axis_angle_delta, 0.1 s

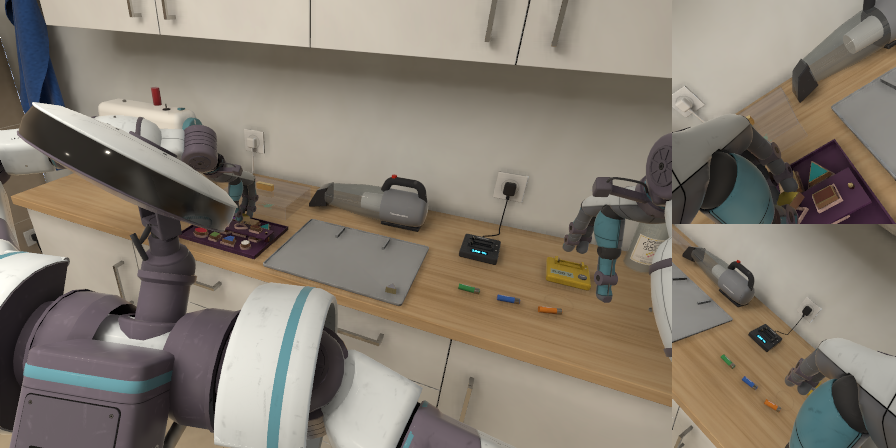R 383 -632 235, 0 0 -100, 100 0 0, 119, tips 21 -14 152, 30 130 154, 6 130 155. L 729 114 74, 1 0 -100, -98 21 -1, 10, tips 21 -44 153, 34 -75 155, 9 -73 154. Base. Camera -274 -297 623, 87 13 -48, 16 -99 3

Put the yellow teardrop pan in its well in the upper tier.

right position: 0.0 -0.1 -0.1; rotation: -0.40 0.91 -0.12 0.1
left position: 0.2 1.2 -0.4; rotation: 0.04 0.02 -1.00 2.4; gripper: 0.0; thumb: 0.2 -1.7 -0.6; index: -0.2 1.0 -0.4; middle: -0.1 0.6 -0.3
base: 0.0 0.0 0.0
